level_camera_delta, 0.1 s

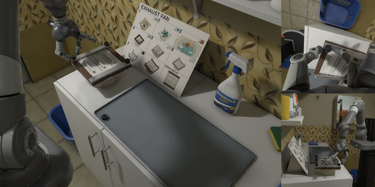R -331 677 940, 3 100 5, 58 -6 81, 35, tips 0 -30 176, 30 124 158, 0 28 178, -30 125 157. Camera 809, -1 71 70, 100 2 0

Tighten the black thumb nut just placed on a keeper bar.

R500496501497495501501t500501500i500501500m500500500r500499501
